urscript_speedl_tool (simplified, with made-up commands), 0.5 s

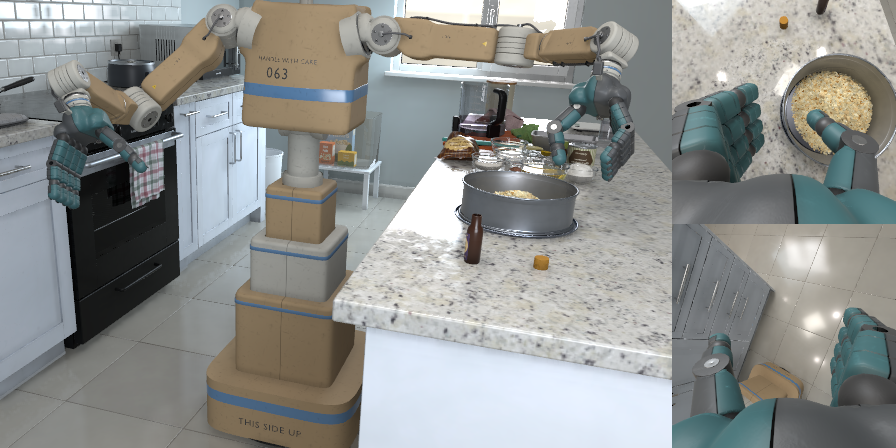R -516 385 1431, 40 76 -51, -91 41 -10, 156, tips 0 -96 181, 43 93 184, 14 93 184, -14 93 184, -43 93 184. L 516 261 1295, -28 83 -49, -87 0 50, 68, tips 0 48 180, 43 -45 183, 14 -45 183, -14 -45 183, -43 -45 183. Camera 1324, 1 31 95, 100 -4 0

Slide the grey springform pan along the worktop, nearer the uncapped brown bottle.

right: speedl(in_tool([-0.017, 0.013, 0.025, 0.00, 0.00, 0.00]), a=5)
right: rq_move(0)
right: set_thumb([0.000, 0.000, 0.000])
right: set_index([0.000, 0.000, 0.000])
right: set_middle([0.000, 0.000, 0.000])
right: set_ring([0.000, 0.000, 0.000])
right: set_little([0.000, 0.000, 0.000])
left: speedl(in_tool([0.000, -0.001, -0.002, 0.00, 0.00, 0.00]), a=5)
left: rq_move(144)
left: set_thumb([0.000, 0.000, 0.000])
left: set_index([0.000, 0.000, 0.000])
left: set_middle([0.000, 0.000, 0.000])
left: set_ring([0.000, 0.000, 0.000])
left: set_little([0.000, 0.000, 0.000])
